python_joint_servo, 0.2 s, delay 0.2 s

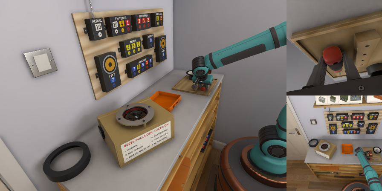R joints 4 -14 130 -37 72 109, 451 -156 847, -10 -56 -82, 99 -17 0, 33. Camera 377 824 1301, 43 -78 -46, -90 -43 -10
arm.servo_j([0.073, -0.249, 2.266, -0.642, 1.259, 1.909])
arm.gripper.move(0.033)

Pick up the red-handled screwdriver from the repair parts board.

arm.servo_j([0.071, -0.253, 2.259, -0.642, 1.270, 1.905])
arm.gripper.move(0.030)
